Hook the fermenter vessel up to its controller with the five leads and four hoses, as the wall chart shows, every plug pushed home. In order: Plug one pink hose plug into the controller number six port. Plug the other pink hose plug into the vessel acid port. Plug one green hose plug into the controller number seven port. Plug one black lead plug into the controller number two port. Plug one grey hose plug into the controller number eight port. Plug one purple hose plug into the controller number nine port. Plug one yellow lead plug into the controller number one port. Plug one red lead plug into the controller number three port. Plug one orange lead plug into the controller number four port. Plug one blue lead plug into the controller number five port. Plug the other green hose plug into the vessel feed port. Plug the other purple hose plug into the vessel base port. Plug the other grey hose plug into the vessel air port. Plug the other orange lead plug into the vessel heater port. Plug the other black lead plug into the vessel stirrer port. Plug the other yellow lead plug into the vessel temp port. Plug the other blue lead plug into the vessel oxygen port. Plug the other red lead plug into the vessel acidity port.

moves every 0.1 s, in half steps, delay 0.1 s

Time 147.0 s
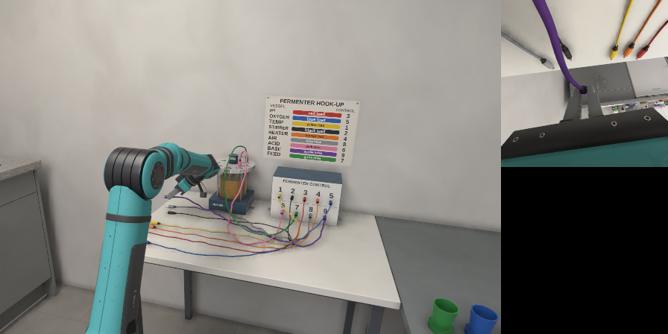C517 R417636573428568515487508401011

R567394508524484463500
R571406509523484460500
R574414511524484458500
R576420512522482457500
R580424514522482457500
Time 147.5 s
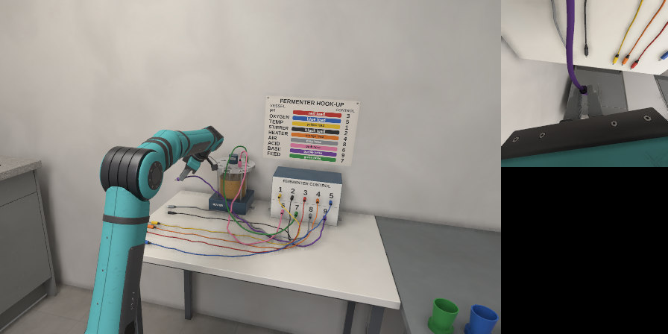C517 R431616576446582520503525403011

R584426513520484458500
R586426514520484458500
R590426516519484456500
R591426519519484456500
R594428522517484455500
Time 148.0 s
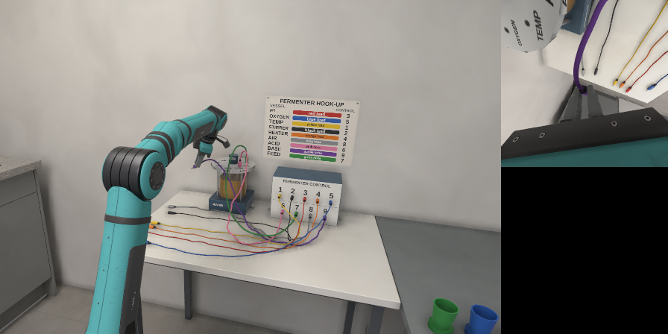C517 R448602579469591527524534409011

R597430524517484455500
R598432527515484454500
R602434528515486454500
R601436530515486454500
R602440533513486453500
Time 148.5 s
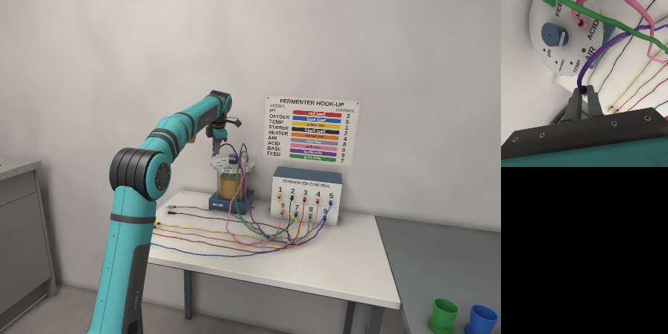C517 R468588584494594535544533417011

R599450538512484452500
R597460544511484454500
R591472545509484453500
R585486549507482452500
R577508552504480453500
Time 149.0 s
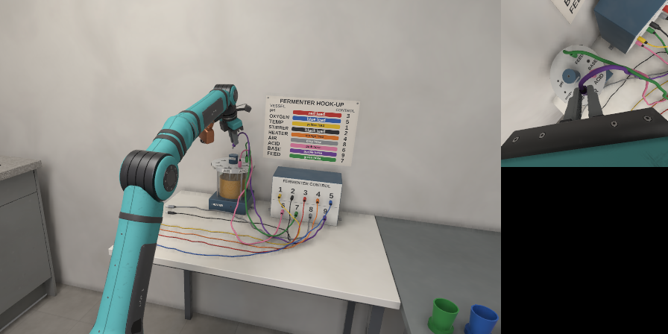C517 R488580592519589542562522425012

R568532557503480453500
R554560554502480459500
R537586548500484467500
R519590534500488478500
R506578520
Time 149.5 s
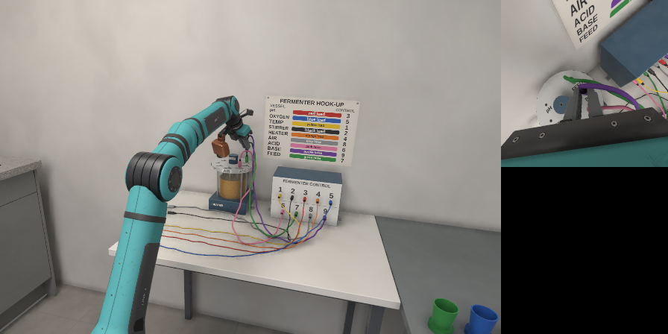C517 R500589603538580547575503434012

R498552508
R496528503501498498500
R498510499
hold
hold
